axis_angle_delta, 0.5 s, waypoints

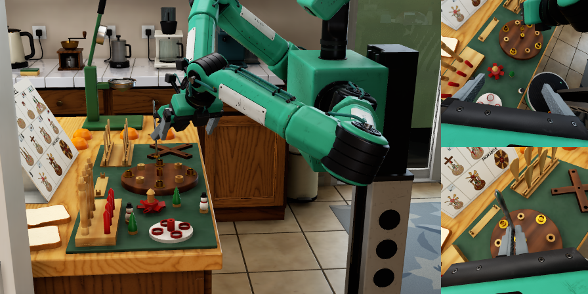R 552 9 153, 54 -43 -72, -67 -75 -5, 5. L 476 258 234, 21 -57 -79, -94 -34 0, 110. Base. Camera 529 1628 632, -9 -95 -30, -100 10 1

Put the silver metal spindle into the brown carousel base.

right position: -1.1 0.0 -0.6; rotation: -0.85 -0.40 0.35 5.7; gripper: 0.0
left position: 0.1 -0.1 0.0
